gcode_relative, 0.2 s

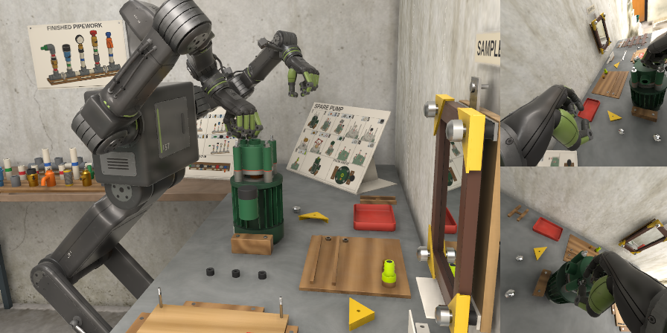R 286 34 259, -1 0 -100, 99 -13 -1, 7, tips 18 31 106, 18 63 108, 6 43 74, -10 40 65, -21 39 59. L 371 296 338, 0 -26 -97, -82 55 -15, 8, tips 18 -30 106, 18 -64 108, 6 -44 74, -10 -40 66, -22 -39 60. Base. Camera 723 -1034 487, -36 90 -25, 93 36 -5

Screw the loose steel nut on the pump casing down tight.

T1 G91 G1 X1.2 Y1.3 Z0.2 A0.2 B-0.3 C25.4 S7.5
T2 G91 G1 X0.0 Y0.0 Z0.0 A0.0 B0.0 C0.0 S8.7
